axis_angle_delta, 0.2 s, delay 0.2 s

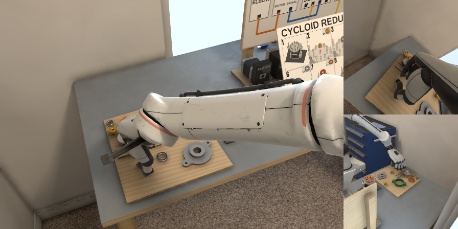R 590 166 22, 1 0 -100, 100 -4 1, 8, tips 25 46 154, 25 88 156, 9 62 105, -14 57 94, -30 55 85. Camera 107 315 635, 65 -35 -67, -53 -85 -7

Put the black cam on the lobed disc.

position: -0.1 -0.1 -1.0; rotation: 0.00 -0.01 -1.00 4.3; gripper: 0.2; thumb: 0.0 0.1 0.0; index: 0.0 -0.3 0.0; middle: -0.1 0.0 0.1; ring: -0.1 0.1 0.0; little: 0.0 0.0 -0.1
